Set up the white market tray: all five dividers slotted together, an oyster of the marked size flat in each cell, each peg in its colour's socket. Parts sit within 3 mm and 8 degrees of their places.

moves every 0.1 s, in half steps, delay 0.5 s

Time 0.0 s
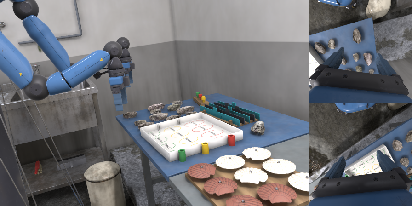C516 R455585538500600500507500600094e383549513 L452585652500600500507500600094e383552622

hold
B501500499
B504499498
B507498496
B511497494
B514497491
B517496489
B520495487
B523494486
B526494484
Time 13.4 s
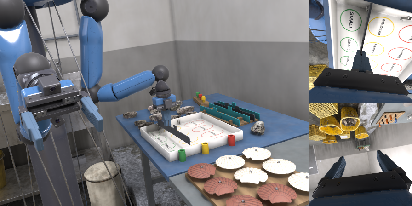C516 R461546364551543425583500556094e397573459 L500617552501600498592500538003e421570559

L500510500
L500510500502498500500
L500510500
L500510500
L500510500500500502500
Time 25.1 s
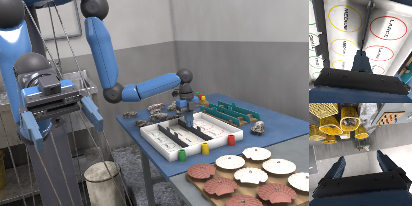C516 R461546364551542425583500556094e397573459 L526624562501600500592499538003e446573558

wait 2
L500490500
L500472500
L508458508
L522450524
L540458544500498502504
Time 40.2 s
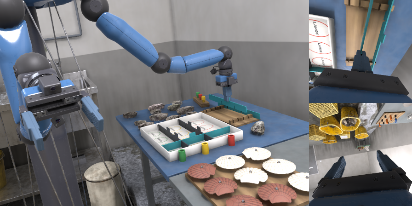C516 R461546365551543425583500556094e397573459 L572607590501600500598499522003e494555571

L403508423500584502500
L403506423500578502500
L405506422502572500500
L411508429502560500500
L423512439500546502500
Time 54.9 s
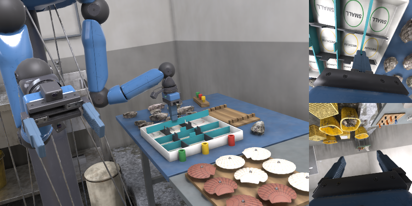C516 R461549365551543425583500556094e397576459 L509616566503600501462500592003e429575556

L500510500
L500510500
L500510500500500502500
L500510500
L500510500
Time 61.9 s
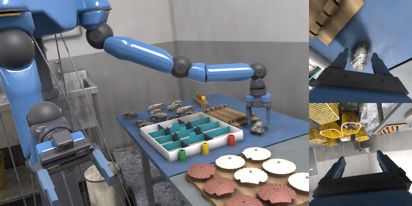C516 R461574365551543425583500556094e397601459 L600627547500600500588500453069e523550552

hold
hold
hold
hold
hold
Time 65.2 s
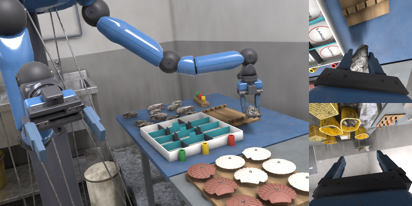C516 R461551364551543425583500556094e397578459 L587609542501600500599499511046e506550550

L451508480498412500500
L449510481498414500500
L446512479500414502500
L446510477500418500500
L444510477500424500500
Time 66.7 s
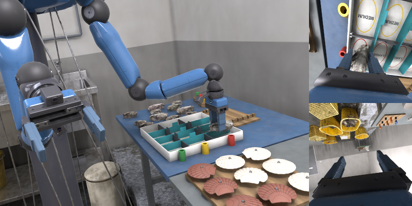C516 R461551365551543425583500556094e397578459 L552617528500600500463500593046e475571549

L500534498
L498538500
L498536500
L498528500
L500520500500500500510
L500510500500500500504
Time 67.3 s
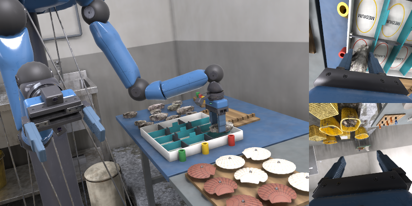C516 R461551364551543425583500556094e397578459 L552621528500600500464500593046e475571549

hold
hold
L500500500
hold
hold
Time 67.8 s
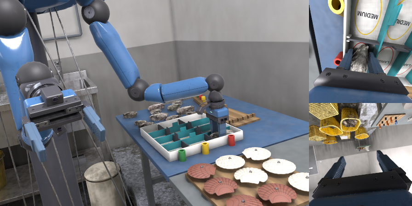C516 R461551365551542425583500556094e397578459 L551628528500600500464500593047e474571549

hold
hold
hold
hold
hold
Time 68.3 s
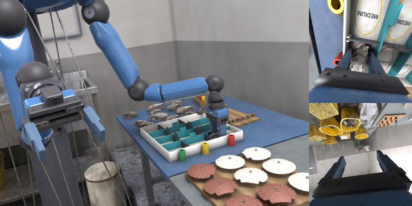C516 R461551364551543425583500556094e397578459 L551628528500600500464500593050e474571549

hold
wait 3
L500478500
L498456502
L497436513
L493428532
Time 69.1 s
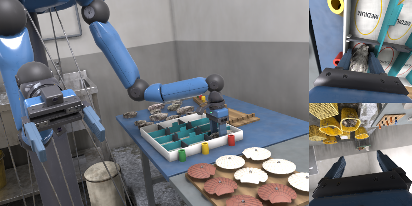C516 R461551364551543425583500556094e397578459 L551628528500600500464500593050e474571549

L488452568
L481484600500500500512
L478500615
L476506616
L478508615
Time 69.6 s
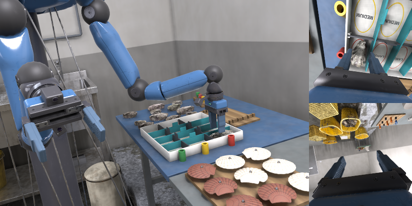C516 R461551364551543425583500556094e397578459 L551614533501600500464500593050e474571550

L478508615502502502500
L478508613
L478510613
L478510615500500500500
L479508617
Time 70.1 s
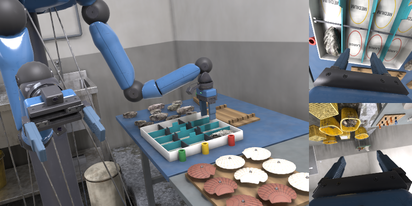C516 R461551365551542425583500556094e397578459 L545614565500600500464501593062e467574559

L478508615
L479508611
L483506600502502500500
L485504583
L490504557
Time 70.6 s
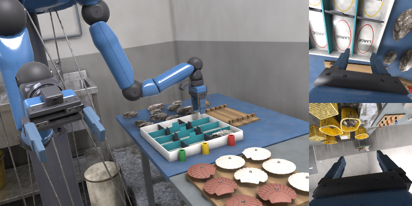C516 R461551364551542425583500556094e397578459 L540616593500600499465501594062e466574567

L494502536
L498500517
hold
hold
hold
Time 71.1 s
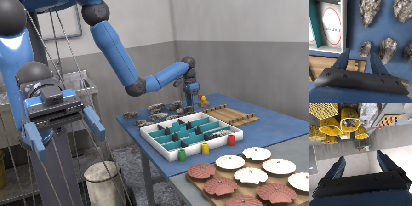C516 R461551365551542425583500556094e397578459 L535618618500600499465501594062e469572575

hold
L500518500500504500500
L500536500500506500500
L500540500500506500500
L500538500500504500488
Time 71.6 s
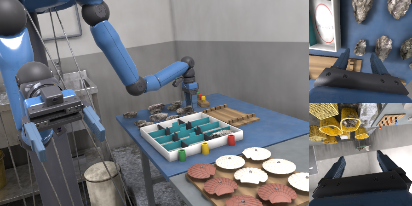C516 R461551364551543425583500556094e397578459 L535618620500600500465500594062e469571576

L500534498
L500526498
L500512500
hold
hold
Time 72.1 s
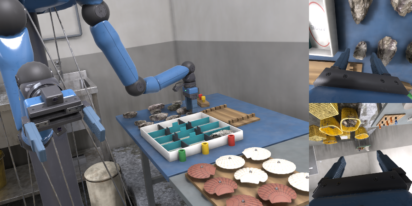C516 R461551365551543425583500556094e397578459 L535627620500600500469500595062e468572576

L500500500500500500486
hold
hold
hold
L500500500500500500495
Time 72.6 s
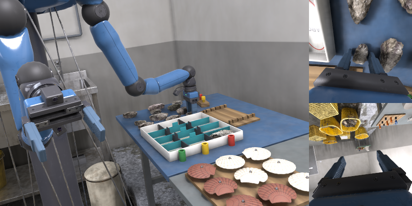C516 R461551365551542425583500556094e397578459 L535630620500600500469500595050e468572576

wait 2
L500478500
L499454494
L491440467500498500500
L484436436
L476456409500498500500
R500500498 L472480389
L470492382498498500500
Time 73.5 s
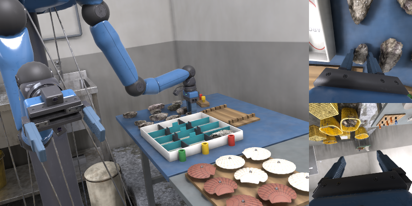C516 R461551365551543425583500556094e397578459 L535627620500600500469500595040e468572576

L470496380498496500500
L470500380498496500500
L470500380498496500500
L470498380
L470498380498496500500
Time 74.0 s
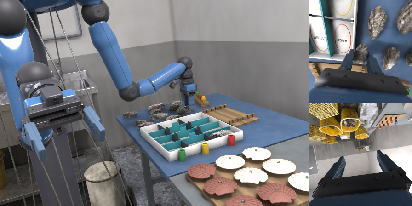C516 R461551364551542425583500556094e397578459 L529615598501600501468499595040e457576564

L470498380
L470498380498498500500
L468498380498496500500
L470496380
L470498380498498502500
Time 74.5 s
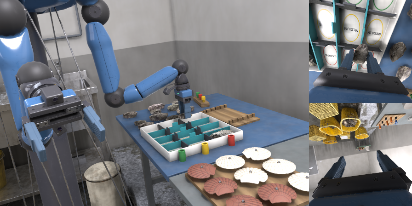C516 R461551364551543425583500556094e397578459 L520615562501600501464500593040e443578558

L470500384498498502500
L475506395498498500500
L478514411
L485520442498498500500
L492520473
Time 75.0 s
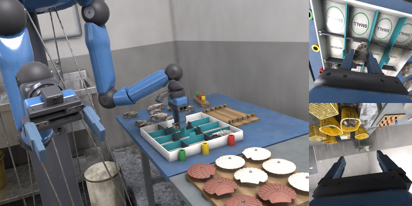C516 R461551364551542425583500556094e397578459 L512614532501600501462500593040e440578558

L498514490
hold
hold
hold
hold
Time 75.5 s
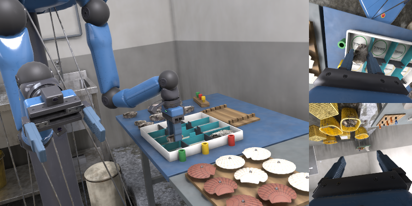C516 R461551364551543425583500556094e397578459 L506617509500600500460500592040e444578556

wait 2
L498516500
L498532500
L500538500
L500536500
L500530500
L500522500500500500510
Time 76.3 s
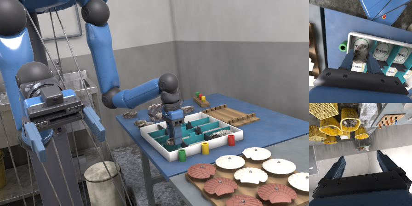C516 R461551364551543425583500556094e397578459 L506619509500600500461500592040e443578556

L500510500500500500505
hold
hold
hold
hold
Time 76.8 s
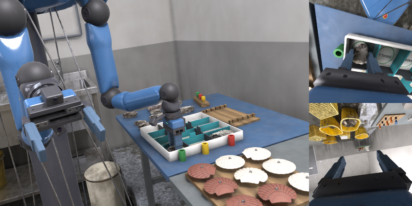C516 R461551364551543425583500556094e397578459 L506629509500600500461500592040e442578557

hold
hold
L500478502
L499454506
L504440530
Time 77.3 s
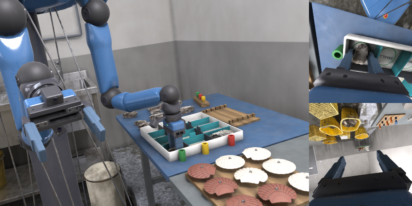C516 R461551364551543425583500556094e397578459 L506629509500600500461500592045e442578557

L509440559
L514462591
L517488613
L519500623
L517502623502500500524
L517502623
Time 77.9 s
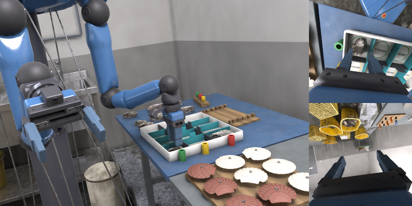C516 R461551364551543425583500556094e397578459 L507617516500600500461500592045e441578557

L519504625
L521504624
L519502625
L519502625
L519504625
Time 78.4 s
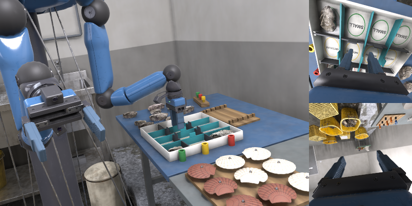C516 R461551364551542425583500556094e397578459 L512615548500600499461501592045e436578558

L519504625
L519502625
L519502625
L519502625
L519502627
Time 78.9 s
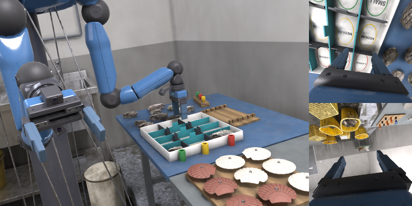C516 R461551364551543425583500556094e397578459 L518616582500600499461501592069e444578559

L519502625
L518502611
L515504595
L511504567
L507502540
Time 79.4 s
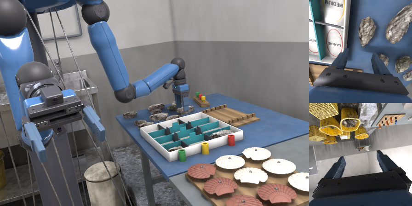C516 R461551364551543425583500556094e397578459 L523617616500600500461501592069e460575571

L504502518
hold
hold
hold
hold
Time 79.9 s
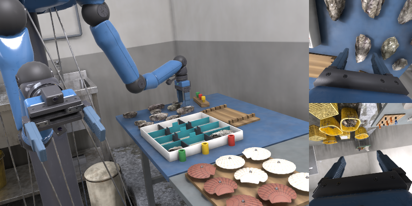C516 R461551365551542425583500556094e397578459 L527618638500600500461500592069e469569584

L511514504500502500500
L520530508
L518540508500502500500
L511542506500502500488
L507536503
L502526500
